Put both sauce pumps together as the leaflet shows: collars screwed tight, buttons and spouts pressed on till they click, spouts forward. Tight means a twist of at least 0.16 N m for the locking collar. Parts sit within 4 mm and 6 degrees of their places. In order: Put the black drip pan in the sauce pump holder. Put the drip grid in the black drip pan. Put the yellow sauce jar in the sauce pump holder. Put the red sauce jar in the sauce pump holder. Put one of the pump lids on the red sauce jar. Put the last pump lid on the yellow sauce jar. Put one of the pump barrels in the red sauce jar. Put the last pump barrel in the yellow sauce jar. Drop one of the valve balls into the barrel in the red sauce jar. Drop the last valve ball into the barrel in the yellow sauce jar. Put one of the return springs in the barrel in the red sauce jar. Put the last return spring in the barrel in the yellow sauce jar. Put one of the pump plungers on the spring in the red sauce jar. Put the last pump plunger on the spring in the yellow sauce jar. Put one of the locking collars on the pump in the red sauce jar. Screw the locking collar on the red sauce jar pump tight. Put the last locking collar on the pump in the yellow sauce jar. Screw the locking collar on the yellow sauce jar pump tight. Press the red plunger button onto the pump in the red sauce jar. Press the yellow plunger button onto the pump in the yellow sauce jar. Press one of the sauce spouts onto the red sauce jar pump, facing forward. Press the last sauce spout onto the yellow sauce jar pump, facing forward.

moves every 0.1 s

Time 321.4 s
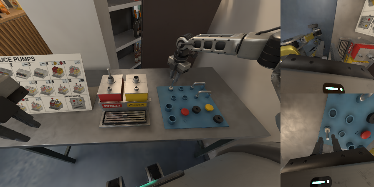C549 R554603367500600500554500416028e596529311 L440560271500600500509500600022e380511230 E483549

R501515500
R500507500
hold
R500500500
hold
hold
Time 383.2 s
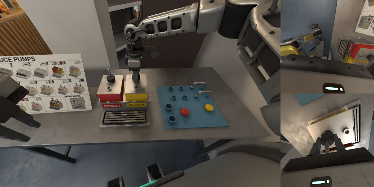C549 R499585350500600500492500400040e563512320 L440560271500600500509500600022e380511230 E483549

hold
hold
R500500500500500500514
R500500500500500500511
hold
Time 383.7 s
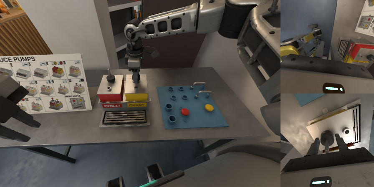C549 R499585350500600500492500400051e563512320 L440560271500600500509500600022e380511230 E483549

hold
R500500501500496500500
R500500501500477500500
R499500500499457500500
R500500499499448500500
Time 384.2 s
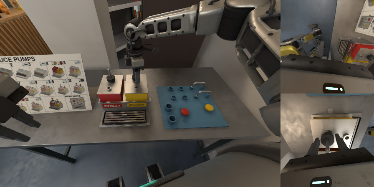C549 R499585350500600500526500403051e563513321 L440560271500600500509500600022e380511230 E483549

R500500500500446500500
R500500500501446500500
R500501500500446500500e501501500
R500500500500446500500
R500500500500446500500
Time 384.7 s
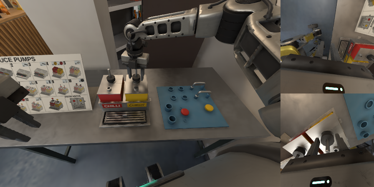C549 R499585350500600500596500472051e564516321 L440561271500600500509500600022e380511230 E483549

R500500500500446500500
R500500500500446501500
R500500500500446500500
R500500500500446500500
R500500500499447500500
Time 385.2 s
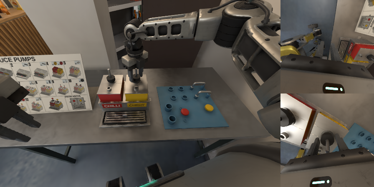C549 R499585350500600500566500575051e564519321 L440561271500600500509500600022e380511230 E483549

R500500500500447500500
R500500500500446500500e500500500
R500500500500446500500
R500500500500446500500
R500501500499446500500
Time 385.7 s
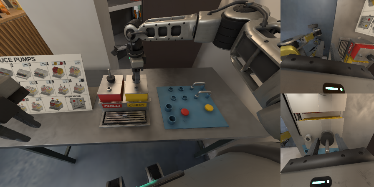C549 R499585350500600500469500595051e565520321 L440561271500600500509500600022e380511230 E483549

R500500500499446500500
R500500500500446500500
R500500500500446501500
R500500500500446500500
R500500500500447500500e499498500
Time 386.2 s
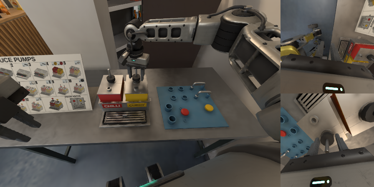C549 R499585350500600500403500523051e565522322 L440561271500600500509500600022e380511230 E483549

R499500500500450500500
R500500500500469500500
R500500500500489500500
hold
R500500500
R500500500500501500460
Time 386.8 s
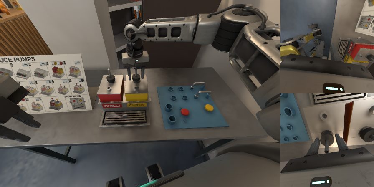C549 R499585350500600500401500484051e565522322 L440561271500600500509500600022e380511230 E483549

R500500500500501500460
R500500500500500500460
hold
R500500500500504500500
R500500500500523500500
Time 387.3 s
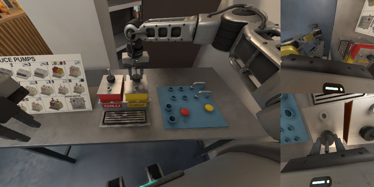C549 R499585350500600500400500492040e565522322 L440561271500600500509500600022e380511230 E483549

R500500500500543500500
R500501500500552500500
R500501500500554500500
R500501500500554500500
R500501500500554500500
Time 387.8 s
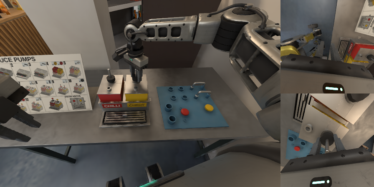C549 R499585350500600500439500579040e565521322 L440561271500600500509500600022e380511230 E483549

R500501500500554500500e498495500
R500501500500554500500
R500501500500554500500
R500501500500554500500
R500501500500554500500
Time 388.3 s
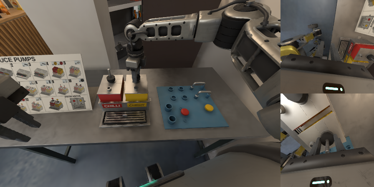C549 R499585350500600500536500593040e565520322 L440561271500600500509500600022e380511230 E483549

R500501501500554500500
R500501501500554500500e499493499
R500501501500554499500
R500501500500554499500
R500501500500554500500
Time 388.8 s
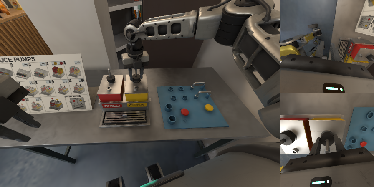C549 R499585350500600500596500527040e564517321 L440561271500600500509500600022e380511230 E483549

R500501500500554500500
R500501500500554499500
R500501500500554499500
R500501500500554500500
R501501500500553500500
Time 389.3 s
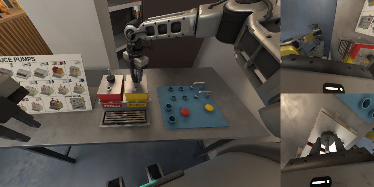C549 R499586350500600500573501431040e564516321 L440561271500600500509500600022e380511230 E483549

R501501500500553500500e498493499
R500501500500554499500
R500501500499551499500
R500500500500531500500
R501500500500511500500
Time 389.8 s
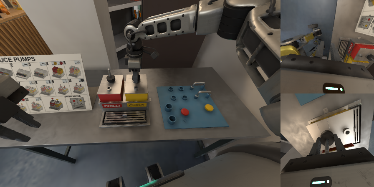C549 R499586350500600501493501400040e563513321 L440560271500600500509500600022e380511230 E483549

hold
hold
R500500500500500500514
R500500500500500500511
hold
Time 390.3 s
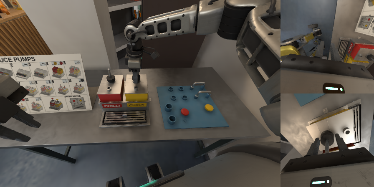C549 R499586350500600500492500400051e563513321 L440560271500600500509500600022e380511230 E483549

hold
R500500500500496500500
R500500500500477500500
R500500500500457500500
R500500500500448500500
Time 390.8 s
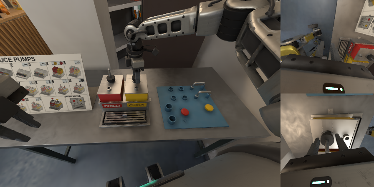C549 R499586350500600500526500403051e563514321 L440560271500600500509500600022e380511230 E483549

R500500500500446500500
R500501500500446500500
R500500500500446500500
R500500500500446500500e500500500
R500500500500446500500
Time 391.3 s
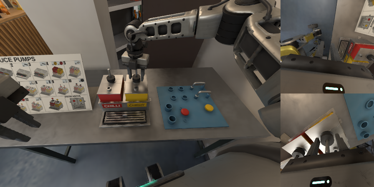C549 R499586350500600500598500482051e564516321 L440561271500600500509500600022e380511230 E483549

R500500500500446500500
R500500500500446500500
R500500500500446500500
R500500500500446500500
R500500500500446500500
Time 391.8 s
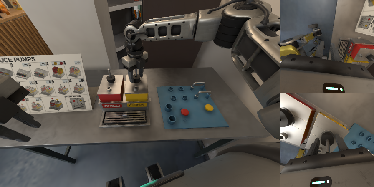C549 R499586350500600500565500576051e564519321 L440561271500600500509500600022e380511230 E483549

R500500500499447500500
R500500500499447500500
R500500500500446500500
R500500500500446501500e501500500
R500500500500446500500
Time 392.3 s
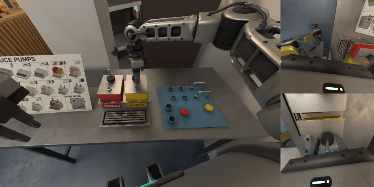C549 R499586350500600500469500595051e565521322 L440561271500600500509500600022e380511230 E483549

R500500500500446500500
R499501500500446500500
R500500500500446500500
R500499500499446500500
R500500500499446500500
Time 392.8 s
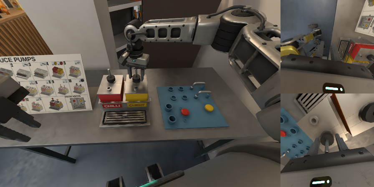C549 R499586350500600500403500522051e565522322 L440561271500600500509500600022e380511230 E483549

R500501500500450500500
R500500500500469500500
hold
hold
hold
R500500500500500500460
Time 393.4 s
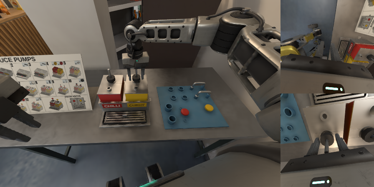C549 R499586350500600500401500485051e565523322 L440561271500600500509500600022e380511230 E483549

R500500500500500500460
R500500500500500500460
R500500500500500500490
R500500500500512500490e499497500
R500500500500534500490
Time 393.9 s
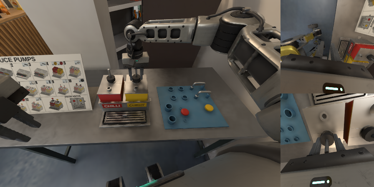C549 R499586350500600500400500492041e565523322 L440561271500600500509500600022e380511230 E483549

R500500500501548500500
R500500500501552500500
R500500500500553500500
R500500500500553500500e498495500
R500500500500553500500
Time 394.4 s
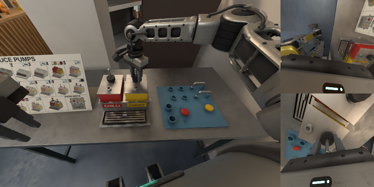C549 R499586350500600500437500578041e565521322 L440560271500600500509500600022e380511230 E483549

R500500500501553500500
R500500500501553500500
R500500500500553500500
R500501500500553500500
R500500500500553499500e497496500
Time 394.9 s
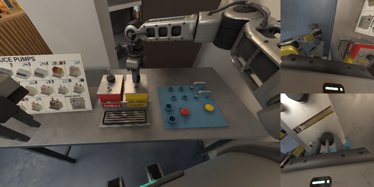C549 R499586350499600500523500597041e565520321 L440560271500600500509500600022e380511230 E483549

R500500500500553499500
R500501500500554500500
R500501500500553500500
R500501500500553500500e499493499
R500500500500548499500
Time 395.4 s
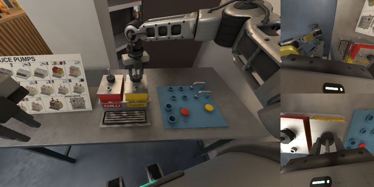C549 R499586350499600500595501532041e564518321 L440560271500600500509500600022e380511230 E483549

R500500500500538499500
R500500500500532500500
R500500500500531500500
R500500500500531500500
R500500501500532500500
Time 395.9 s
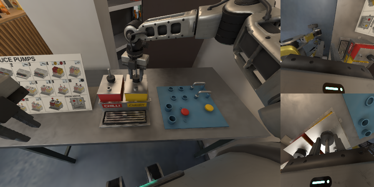C549 R499586350500600500592500462042e564516321 L440560271500600500509500600022e380511230 E483549

R500500500500532500500
R500500500500532500500
R500500500500526500500
hold
R500500500500504500500
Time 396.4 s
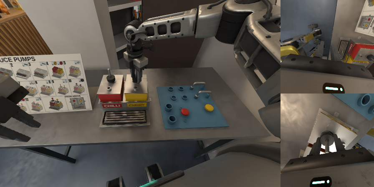C549 R499586350500600500567500426040e563516321 L440560271500600500509500600022e380511230 E483549

hold
hold
R500500500500498500500
R500500500500495500500
hold
hold
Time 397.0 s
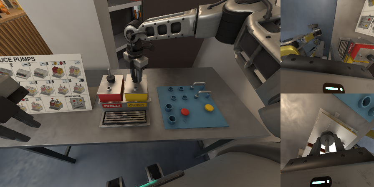C549 R499586350500600500570500428040e563516321 L440560271500600500509500600022e380511230 E483549

R500500500500499500500
hold
hold
R500500500499500500518
hold
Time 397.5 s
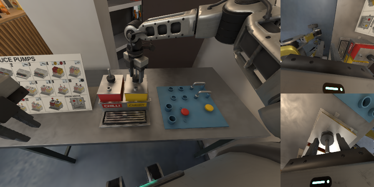C549 R499586350500600500570500429057e564516321 L440560271500600500509500600022e380511230 E483549

R500500500500500500500
hold
R500495500
R500486500
R500474500
R500463500
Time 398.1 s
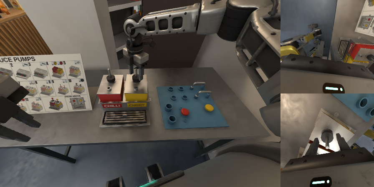C549 R499580350500600500570500429058e564513320 L440560271500600500509500600022e380511230 E483549

R501458499
R503459499
R509470496
R519487492
R530504487500499500500e532497493
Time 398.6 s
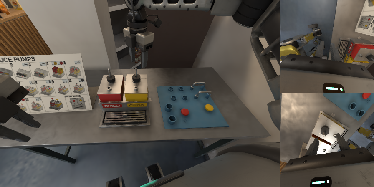C549 R504563348500600500570500429058e569505318 L440560271500600500509500600022e380511230 E483549

R541518482e543503490
R548526479500499500500
R551529478
R551529477499499500500
R551529477499498499500
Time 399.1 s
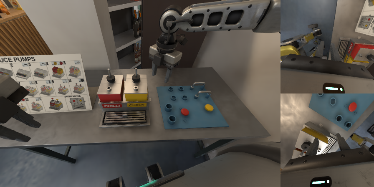C549 R529576337499600500572501430058e596511309 L440561271501600500509500600022e380511230 E483549

R550529478
R550529478
R549529478500499500500
R547529479
R538531483
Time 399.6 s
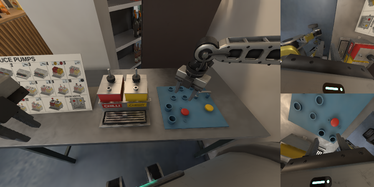C549 R557592325499600501573501432058e619523290 L440561271501600500509500600022e380511230 E483549

R525536488499499499500
R513534494
R505525498500500500500
R501514500
R500505501
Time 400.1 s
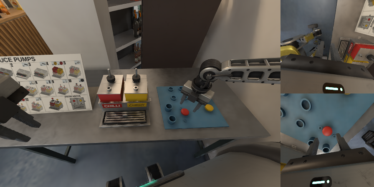C549 R564607322500600500574500433058e622528285 L440561271500600500509500600022e380511230 E483549

R500501500
hold
hold
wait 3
R501505501500492500500
R502512501500484500500
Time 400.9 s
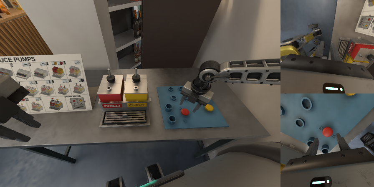C549 R564608322500600500577500436058e622528286 L440561271500600500509500600022e380511230 E483549

R503524501500483500500
R502533501500485500500
R501528500500491500500
R501517500
R500507500
